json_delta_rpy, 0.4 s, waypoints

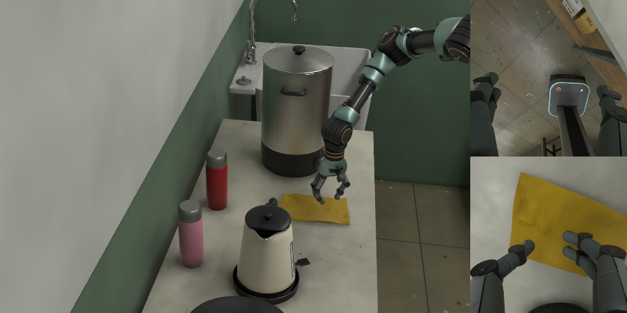R 236 -512 52, 1 -1 -100, 94 -34 1, 37, tips 0 -28 145, 12 27 146, -12 26 146. L 545 237 161, 0 0 -100, 0 -100 0, 126, tips 0 75 145, 12 -74 147, -12 -74 147. Camera 1381 611 1161, -49 -70 -52, -82 57 0

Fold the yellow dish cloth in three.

{"right": {"position": {"x": 29.3, "y": -56.3, "z": -0.5}, "rotation": {"roll": 0.2, "pitch": 0.2, "yaw": -28.0}, "grip": 0.30, "thumb": {"thumb_x": 0.0, "thumb_y": 0.1, "thumb_z": 0.3}, "index": {"index_x": 0.0, "index_y": 0.0, "index_z": -0.1}, "middle": {"middle_x": 0.0, "middle_y": 0.0, "middle_z": -0.1}}, "left": {"position": {"x": -0.2, "y": 0.0, "z": 0.2}, "rotation": {"roll": -0.1, "pitch": -0.1, "yaw": 0.0}}}
